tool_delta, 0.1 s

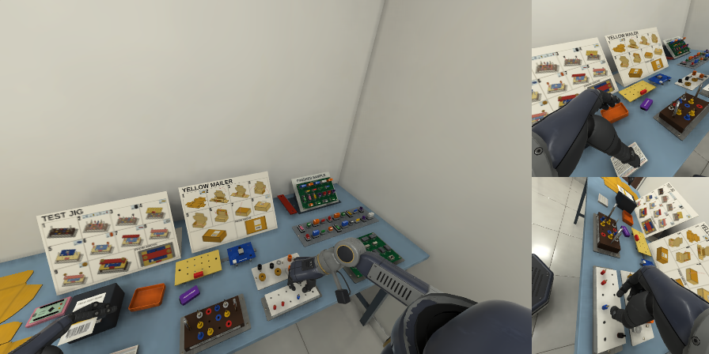R 111 630 308, -1 100 1, -99 -1 17, 9, tips 15 29 124, 15 65 126, 6 43 74, -10 40 66, -21 39 59. L -416 567 161, 53 83 19, 6 19 -98, 96, tips 15 12 123, 21 -106 124, 4 -106 125, -13 -107 122, -28 -104 102. Base. Camera 715, 0 53 85, 100 0 0

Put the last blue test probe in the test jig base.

R500498514500500500499t500501500i500500500m500500500r499500500l500500500 L500500500
